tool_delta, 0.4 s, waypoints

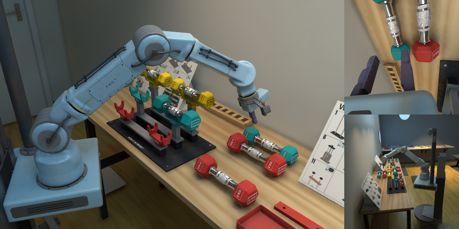R 289 583 1038, 35 94 7, -76 32 -57, 41. Base. Camera 745, -1 47 88, 100 2 0

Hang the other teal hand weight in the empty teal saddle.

R498492607503502500500 B500500500
